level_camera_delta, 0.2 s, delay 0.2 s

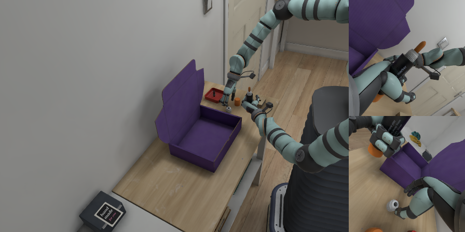R 169 894 1040, 1 100 0, -68 1 -74, 42, tips 12 12 104, 18 66 105, 3 67 105. L 263 823 993, 38 -4 92, 92 -6 -39, 1, tips 5 -16 104, 16 -30 61, 5 -29 60. Base. Camera 1723, -8 67 73, 99 12 0

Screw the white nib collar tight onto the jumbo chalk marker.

R500503500501500501499t500500500i500499500m500500500 L500500500500500500502t500500500i500498495m500497493 B500500500
